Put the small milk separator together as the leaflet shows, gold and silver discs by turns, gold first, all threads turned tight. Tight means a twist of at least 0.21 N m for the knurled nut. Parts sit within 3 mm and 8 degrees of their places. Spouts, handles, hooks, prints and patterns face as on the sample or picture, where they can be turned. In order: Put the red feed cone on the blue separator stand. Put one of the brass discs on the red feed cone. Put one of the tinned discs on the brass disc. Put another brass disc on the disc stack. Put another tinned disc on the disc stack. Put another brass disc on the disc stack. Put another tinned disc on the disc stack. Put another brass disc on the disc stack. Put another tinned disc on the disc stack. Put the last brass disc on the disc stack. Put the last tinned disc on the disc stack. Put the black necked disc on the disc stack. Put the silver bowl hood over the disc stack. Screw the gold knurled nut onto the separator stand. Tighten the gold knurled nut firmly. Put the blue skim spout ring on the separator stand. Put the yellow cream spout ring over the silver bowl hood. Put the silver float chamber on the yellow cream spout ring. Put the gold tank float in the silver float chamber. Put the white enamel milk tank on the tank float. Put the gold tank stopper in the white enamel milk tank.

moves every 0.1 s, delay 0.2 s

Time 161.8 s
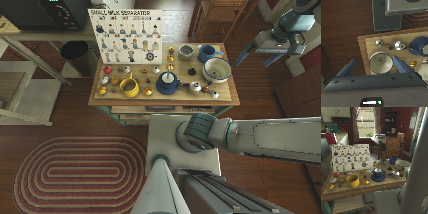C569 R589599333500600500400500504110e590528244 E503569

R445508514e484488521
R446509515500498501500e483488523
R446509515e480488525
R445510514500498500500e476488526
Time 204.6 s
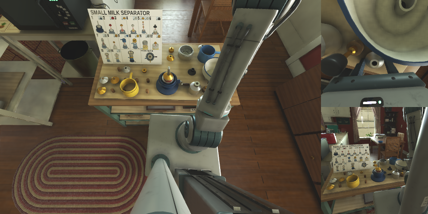C569 R588665331500600500592500539056e551528313 E503569

R497455500500495500500
R495451501500489500500
R493450502500476500500
R490452502500464500500
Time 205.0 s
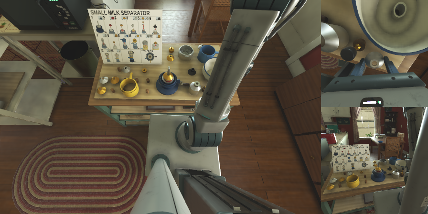C569 R587651331500600500590500544056e543520299 E503569

R486454503499458500500
R481457504499457500500
R476460505500457500500
R471464506500458500500
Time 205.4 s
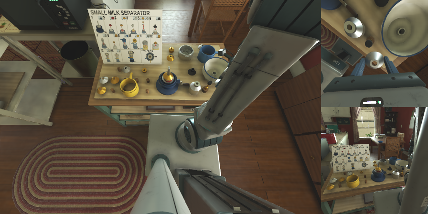C569 R582631332500600500557500582056e543514276 E503569

R465469508499458500500
R460474509499457501500
R457480509500457501500
R456485509500458501500
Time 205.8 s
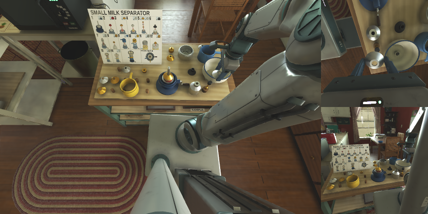C569 R569616335501600500499500600056e547513262 E503569

R454490510500458500500
R453494511500458500500
R452497510500457501500
R452499510499457501500
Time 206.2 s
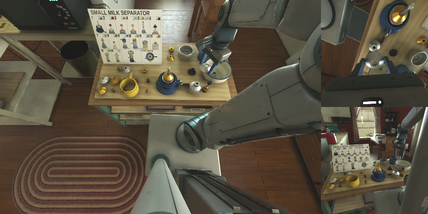C569 R550611339501600500441500581056e547513260 E503569

R453502510500458500500
R453505510500458500500
R454507510500458501500
R456511510500460501500
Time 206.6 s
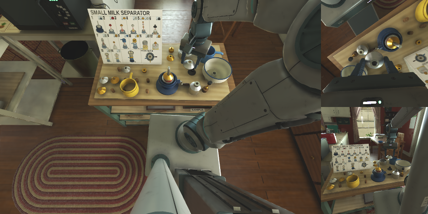C569 R528611343501600500403501524056e542512266 E503569

R464515508500474501500
R476516505500489500500
R488511503500497500500
hold
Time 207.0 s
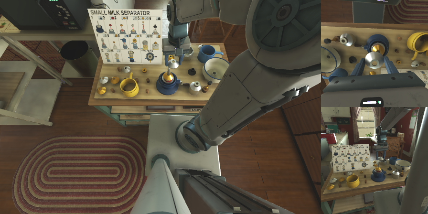C569 R513616346500600500401500486056e535513274 E503569

R500500500
hold
hold
R501509500
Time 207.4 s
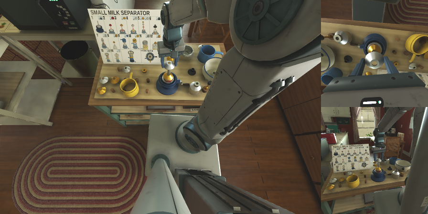C569 R511618347500600500401500484056e534514274 E503569

R501518499
R501522499
R500522500
R500527500
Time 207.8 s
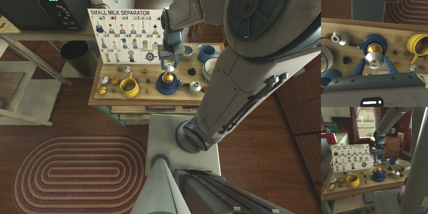C569 R512624347500600500401500484056e532514277 E503569

R500531500
R500528500e484506516
R500521500
R500512499
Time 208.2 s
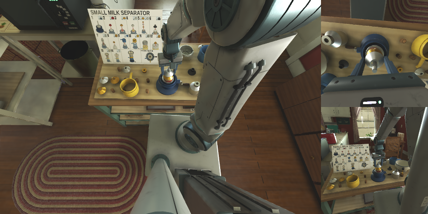C569 R512637347500600500401500484056e526516284 E503569

R501505499500500500513
R500501500
hold
hold
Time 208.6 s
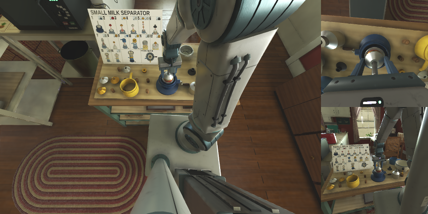C569 R512639347500600500401500484056e524517286 E503569

hold
hold
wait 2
R501489502
R502479508
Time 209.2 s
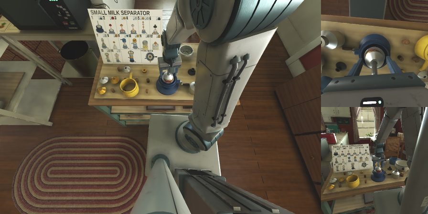C569 R512639347500600500401500484069e524517286 E503569

R504480524500495500500
R506491541500490500500
R507502553500485500500
R508509555500483500500
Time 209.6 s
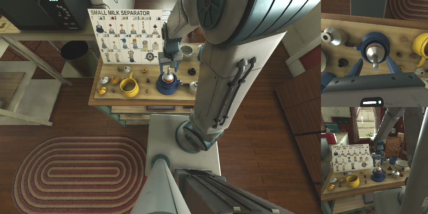C569 R513632354500600500402500480069e524518289 E503569

R508513555500483500500
R507517554500483500500
R507520553501482500500
R508523552501482500500
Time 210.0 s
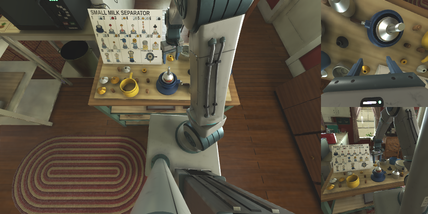C569 R516636376500600500410500457069e520527307 E503569

R507526551500482500500e499534544
R506529547500483500500
R505530534501488500500
R504527521501493500500
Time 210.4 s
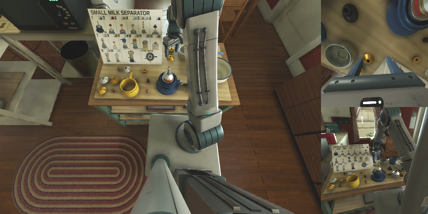C569 R519648400500600499426500433069e520541326 E503569

R501516510
R499506504501499500500
hold
R500499499
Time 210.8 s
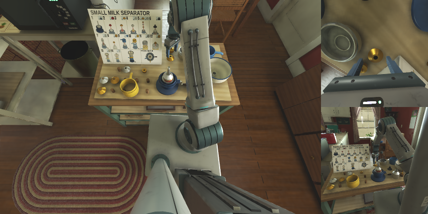C569 R520656405500600500430500428069e521547332 E503569

hold
hold
R499509499
R498519498
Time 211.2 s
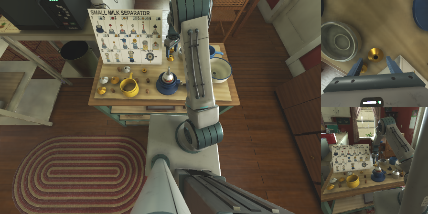C569 R520655405500600500430500428069e521547332 E503569

R498523498
R498519499
R499512500
R500506500
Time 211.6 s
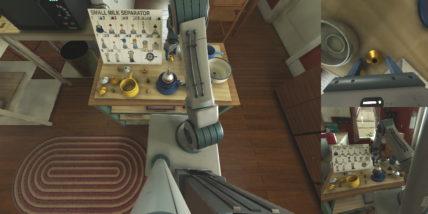C569 R519663405500600500430500429069e520551335 E503569

R501502500
hold
R500500500500500500483
hold
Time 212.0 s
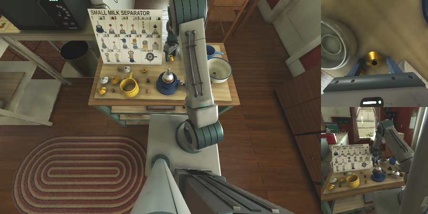C569 R519665405500600500430500429069e520551335 E503569

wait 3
R500500500500500500494
hold
hold
R500484499
R500467497
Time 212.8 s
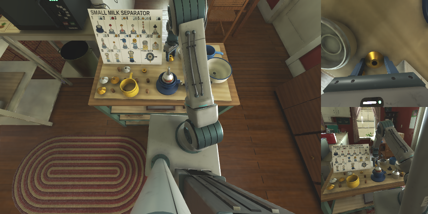C569 R519665405500600500430500429056e520552335 E503569

R499452492500504500500
R498449485500508500500
R497449477500512500500
R497451471499514500500e497468462
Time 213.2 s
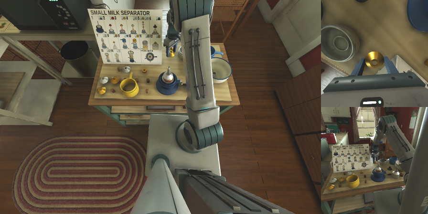C569 R518645400500600501425501434056e521542327 E503569

R496456465499515500500
R495461460499515500500
R494466455500515500500
R494470452500515500500
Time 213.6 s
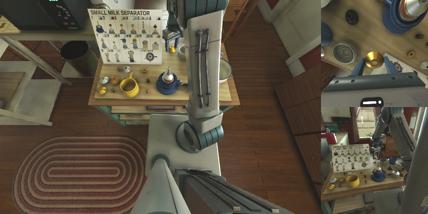C569 R517629388500600500414500449056e521528310 E503569

R494475449499515500500
R494479447499515500500
R493485445499515500500
R493491446500514500500
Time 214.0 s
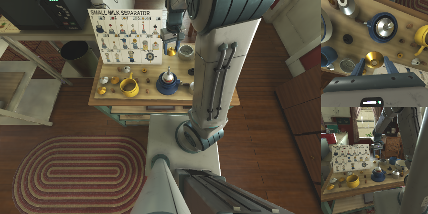C569 R514617364500600501404500472056e526518289 E503569

R495500456499510500500
R496506468499506500500
R498506484
R499503494
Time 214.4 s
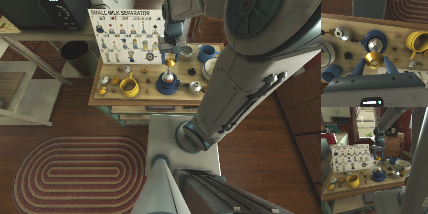C569 R512617348500600500401500484056e533514275 E503569

hold
hold
hold
R500511500
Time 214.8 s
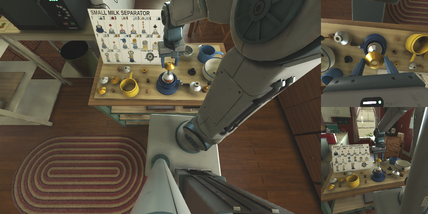C569 R512618347500600500401500484056e534513275 E503569

R499524501
R499533500
R500534500
R501533500
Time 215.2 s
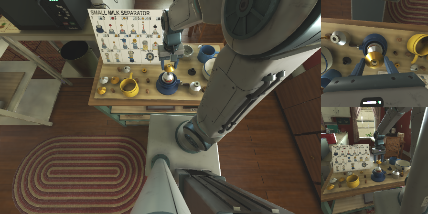C569 R512626347500600500401500484056e530515279 E503569

R500528500
R500518500
R500508500501500500512
hold
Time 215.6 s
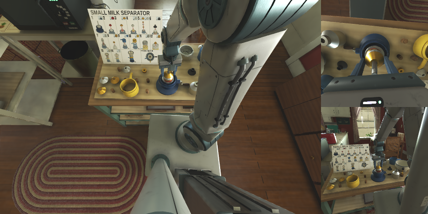C569 R512638347500600500401500484056e526517286 E503569

hold
hold
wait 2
R500483500
R498466501
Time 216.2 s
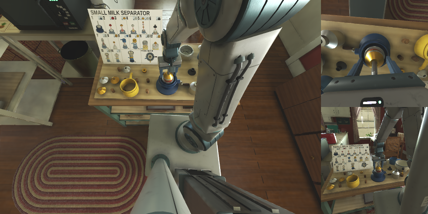C569 R512638347500600500401500484068e525517286 E503569

R493453503500499500500
R485451507499497500500
R472458513499494500500
R460470518500491500500
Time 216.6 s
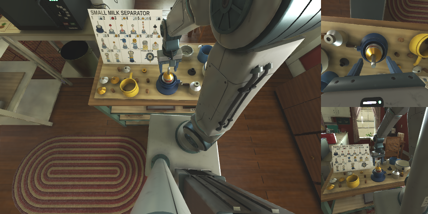C569 R509624348500600501401500483068e531514278 E503569

R452489522500490500500
R449503524500490500500e466512525
R449515523500490500500
R450521522500489500500
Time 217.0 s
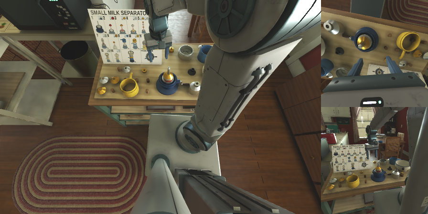C569 R493614355500600500404500471068e522517284 E503569

R453526522500489500500
R454528522501490500500
R455531520501490501500
R456533519500490501500
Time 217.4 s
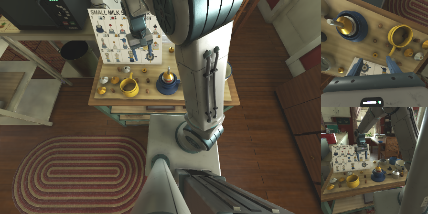C569 R472623365501600500410500457068e507526297 E503569

R459536520500490501500
R459537519500490500500
R461539518501489500500
R464540517501490501500
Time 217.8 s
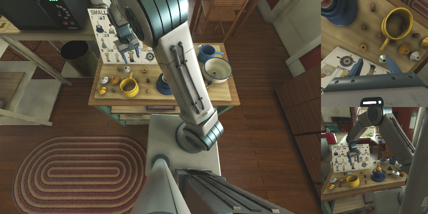C569 R452639373500600499418500443068e495539308 E503569

R472536513501493501500
R481529509
R491516504
hold
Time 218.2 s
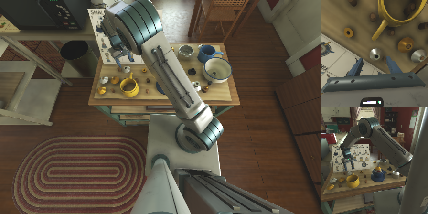C569 R440654379500600500424500435068e486553316 E503569

hold
hold
hold
R501510499
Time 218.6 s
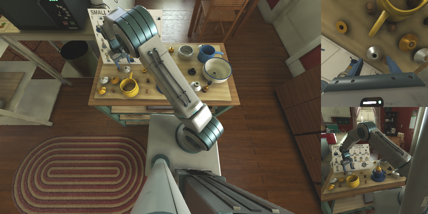C569 R439655379500600500424500435068e485553317 E503569

R502520497e494507501
R502524497
R501519499
R501512500
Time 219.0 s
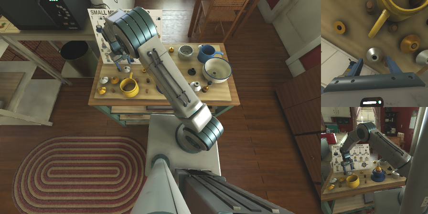C569 R439661378500600500424500435068e484556317 E503569

R500506500
hold
hold
R501500500499500500483
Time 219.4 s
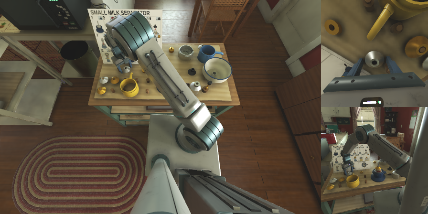C569 R439665378500600500424500435068e483558318 E503569

hold
hold
hold
hold
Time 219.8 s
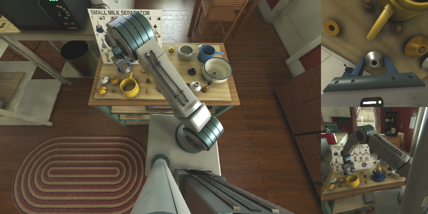C569 R440665378500600500424500435056e483558319 E503569

hold
R500484500
R502467499
R512455495501502500500
R525454490500505500500
R535457485500508500500
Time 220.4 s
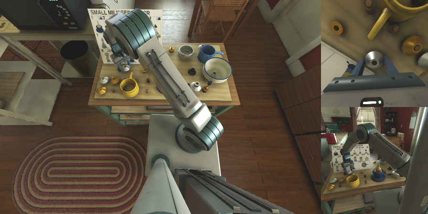C569 R440656378500600500424500435056e486551315 E503569

R541461482500511500500
R544466480499512499500
R546469479499511499500
R548472479499511500500
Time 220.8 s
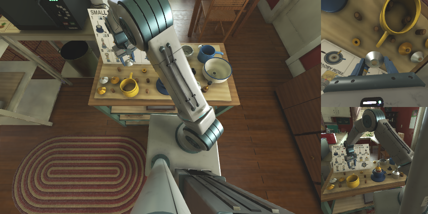C569 R457637371499600500415500447056e498535305 E503569

R549472478500512500500
R549474478500512499500
R550476478500511499500
R550478478499511500500
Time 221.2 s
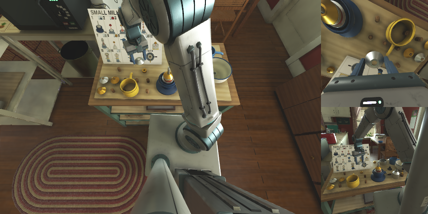C569 R475627363499600501408500460056e512523293 E503569

R552480478499512500500
R552484477499512500500
R550488478500511499500
R541497482500507499500
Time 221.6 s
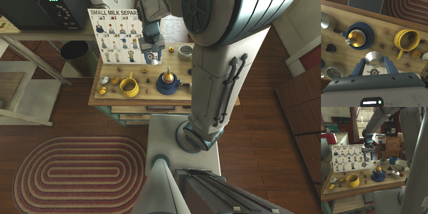C569 R499618353499600500403499478056e527515281 E503569

R528505487
R514506494499501500500
hold
hold
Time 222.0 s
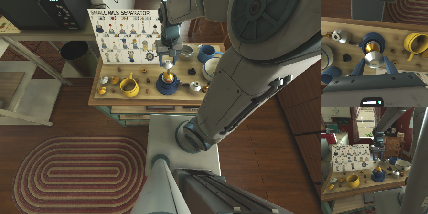C569 R511618347500600500401500484056e534514275 E503569

hold
hold
hold
R500512500
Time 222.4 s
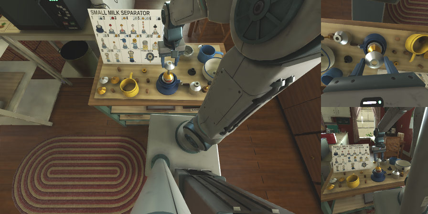C569 R512618347500600500401500484056e534514275 E503569

R500524500
R500531500
R500532500
R500531500e483506517
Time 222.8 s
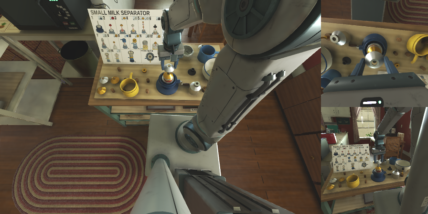C569 R512628347500600500401500484056e531514279 E503569

R500527500
R500517500
R501507500501500500513
hold
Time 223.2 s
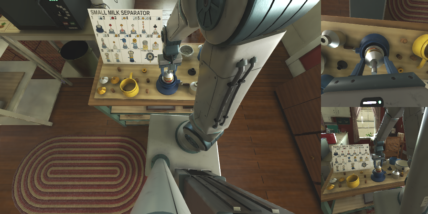C569 R512637347500600500401500484056e525517285 E503569

hold
hold
R500500500
hold
hold
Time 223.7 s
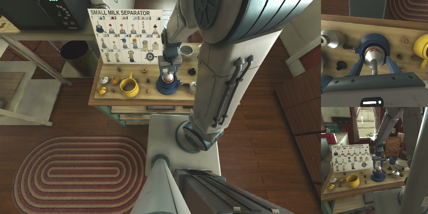C569 R512637347500600500401500484069e525517285 E503569

R499484500
R498467500
R492454500
R484452501500498500500
R471458503499495499500
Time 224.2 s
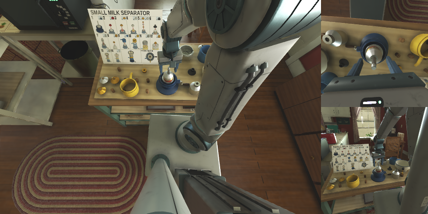C569 R510626347500600501401500484069e530515279 E503569

R460468504499493499500
R450483505500493500500
R445496505500492500500
R445507505500492500500
